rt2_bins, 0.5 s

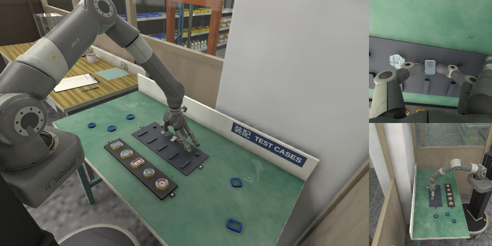R 562 -236 16, 3 0 -100, -31 -95 0, 23, tips 0 -24 158, 30 125 157, 0 22 160, -30 122 159. Base. Camera -180 -493 685, 78 22 -58, 31 -95 6

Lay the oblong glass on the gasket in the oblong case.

0 128 128 128 128 128 128 250 128 127 127 128 122 133 128 126 126 128 123 132 128 128 128
